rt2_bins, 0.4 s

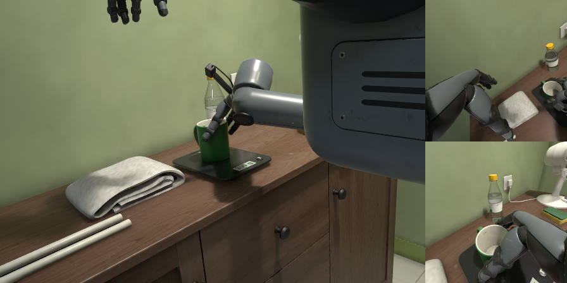R 653 -232 95, 57 31 -76, 48 -88 0, 96, tips 17 -13 122, 29 106 123, 6 107 125, -18 107 121. L 605 -52 384, 0 0 -100, -100 0 0, 96, tips 17 13 122, 29 -106 123, 6 -107 125, -18 -107 121. Camera -27 343 342, 73 -61 -30, -66 -74 -11

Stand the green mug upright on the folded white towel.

0 129 128 127 128 128 128 34 128 137 129 127 119 129 128 118 128 129 118 128 128 128 128 128 128 128 0 128 128 128 128 128 128 128 128 128 128 128 128
